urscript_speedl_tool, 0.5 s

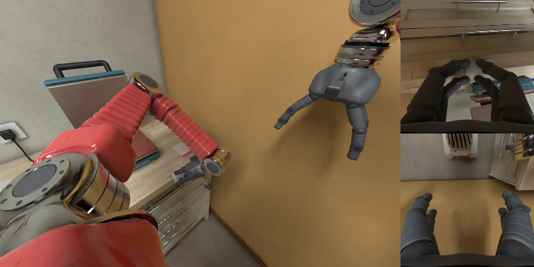R 268 194 271, 0 100 0, -67 0 74, 126, tips 18 -74 147, 18 74 147, -18 74 147, -18 -74 147. L -74 512 414, -56 74 38, -70 -16 -70, 9, tips 18 23 147, 18 -2 143, -18 -2 142, -18 23 147. Camera 1421, 0 58 82, 100 0 0

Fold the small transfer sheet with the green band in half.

speedl(in_tool([0.000, 0.000, 0.000, 0.00, 0.00, 0.00]), a=5) # right
rq_move(0) # right
set_thumb([0.000, 0.000, 0.000]) # right
set_index([0.000, 0.000, 0.000]) # right
set_middle([0.000, 0.000, 0.000]) # right
set_ring([0.000, 0.000, 0.000]) # right
speedl(in_tool([-0.009, 0.001, -0.008, 0.05, 0.71, 0.11]), a=5) # left
rq_move(235) # left
set_thumb([0.000, 0.000, 0.000]) # left
set_index([0.000, 0.000, 0.000]) # left
set_middle([0.000, 0.000, 0.000]) # left
set_ring([0.000, 0.000, 0.000]) # left
